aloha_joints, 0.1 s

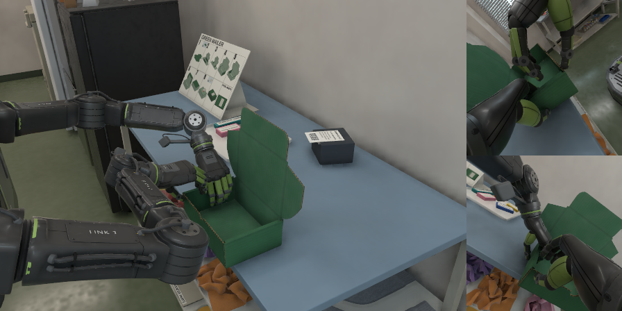R joints 67 7 -90 104 7 -89 94, 488 106 847, 38 14 -91, 92 5 39, 37, tips 16 19 124, 21 71 125, 4 72 125, -12 67 122, -27 70 109. L joints 73 32 -84 59 123 -65 -78, 555 127 782, -1 -12 -99, 3 99 -13, 4, tips 16 -41 123, 21 -60 126, 4 -60 124, -13 -60 121, -28 -60 110. Torso joints 343. Base. Camera 190 -745 1437, 39 78 -48, 88 -47 -3
[1.271, 0.552, -1.466, 1.029, 2.143, -1.134, -1.362, 0.04, 0.016, -0.041, 0.123, 0.021, -0.060, 0.126, 0.004, -0.060, 0.124, -0.013, -0.060, 0.121, -0.028, -0.060, 0.110, 1.173, 0.120, -1.574, 1.817, 0.116, -1.550, 1.638, 0.39, 0.016, 0.019, 0.124, 0.021, 0.071, 0.125, 0.004, 0.072, 0.125, -0.012, 0.067, 0.122, -0.027, 0.070, 0.109, 0.343, 0.000, 0.000, 0.000]

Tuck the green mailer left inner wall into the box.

[1.269, 0.556, -1.468, 1.037, 2.141, -1.130, -1.357, 0.00, 0.019, -0.064, 0.112, 0.020, -0.043, 0.119, 0.004, -0.054, 0.122, -0.012, -0.057, 0.120, -0.027, -0.058, 0.109, 1.236, 0.292, -1.531, 1.945, 0.279, -1.445, 1.503, 0.63, 0.015, 0.007, 0.124, 0.021, 0.086, 0.126, 0.004, 0.086, 0.126, -0.012, 0.083, 0.122, -0.027, 0.086, 0.110, 0.343, 0.000, 0.000, 0.000]
